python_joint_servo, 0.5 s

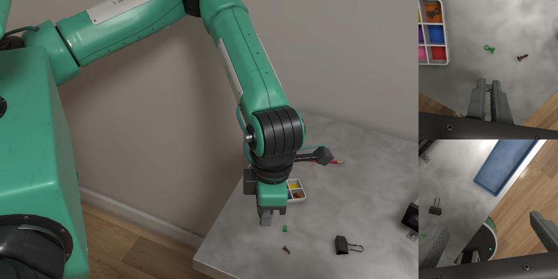R joints 116 49 -103 90 -73 97 -140, 617 -317 211, 0 0 -100, 0 -100 0, 110. L joints 106 9 -105 105 -78 74 -107, 464 -68 46, 1 -1 -100, -33 -94 0, 8. Torso joints 549. Camera 205 -517 692, 24 71 -66, 95 -32 0
right.servo_j([2.032, 0.851, -1.795, 1.570, -1.271, 1.696, -2.437])
right.gripper.move(0.110)
left.servo_j([1.846, 0.155, -1.831, 1.836, -1.367, 1.290, -1.859])
left.gripper.move(0.008)
torso.move(0.549)

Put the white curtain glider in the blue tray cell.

right.servo_j([2.031, 0.853, -1.796, 1.572, -1.273, 1.694, -2.437])
left.servo_j([1.832, 0.265, -1.861, 1.748, -1.358, 1.307, -1.969])
left.gripper.move(0.000)
torso.move(0.550)
